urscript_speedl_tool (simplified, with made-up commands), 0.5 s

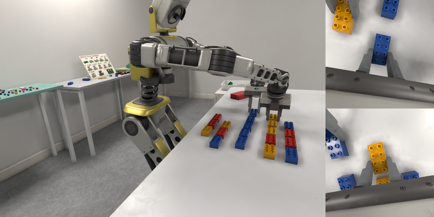R 475 354 836, 17 94 30, 87 0 -49, 31. L 439 354 948, -23 88 -41, -87 0 50, 31. Base. Camera 373, -2 31 95, 100 7 0

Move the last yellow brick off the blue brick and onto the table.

right: speedl(in_tool([0.002, -0.001, -0.003, 0.01, 0.00, 0.00]), a=5)
right: rq_move(144)
left: speedl(in_tool([0.002, 0.000, -0.003, -0.01, -0.02, -0.01]), a=5)
left: rq_move(130)
set_base([0.000, 0.000, 0.000])
